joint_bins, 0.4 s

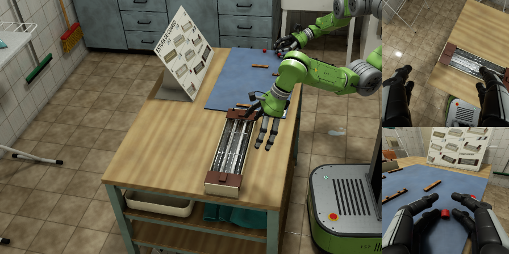R joints 77 -6 53 7 103 -105 -4, 380 -453 39, 87 37 -32, 39 -92 0, 24, tips 18 -20 147, 18 20 147, -18 20 147, -18 -20 147. L joints 30 -23 77 70 51 -123 119, 505 398 274, 43 8 -90, 21 -98 1, 126, tips 18 74 147, 18 -74 147, -18 -74 147, -18 74 147. Torso joints 776. Base. Camera 527 1486 1246, 13 -75 -65, -99 -9 -10

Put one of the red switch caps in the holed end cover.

97 68 201 158 46 176 171 49 128 128 128 128 128 128 128 128 128 128 128 128 128 128 128 128 128 128 128 255 128 128 128 128 128 128 128 128 128 128 128 128 128 128 128 128
